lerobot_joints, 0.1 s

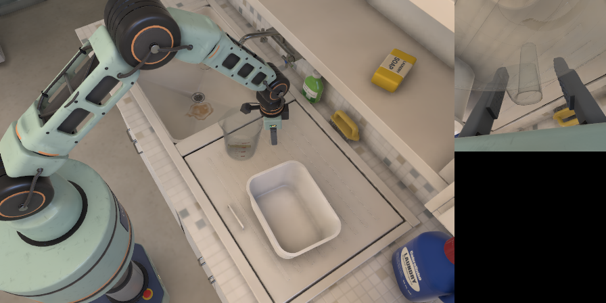R joints 0 49 -5 90 -1 33 30, 665 -58 1000, 12 -8 -99, 54 84 0, 56. Torso joints 287. Camera 239 -490 1885, 26 44 -86, 85 -52 0
{"j1.pos": 0.3, "j2.pos": 49.5, "j3.pos": -5.0, "j4.pos": 90.1, "j5.pos": -1.1, "j6.pos": 33.2, "j7.pos": 30.4, "grip.pos": 70, "t1.pos": 287.1}

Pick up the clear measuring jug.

{"j1.pos": 0.3, "j2.pos": 49.6, "j3.pos": -5.0, "j4.pos": 90.2, "j5.pos": -1.1, "j6.pos": 32.8, "j7.pos": 30.4, "grip.pos": 70, "t1.pos": 287.1}
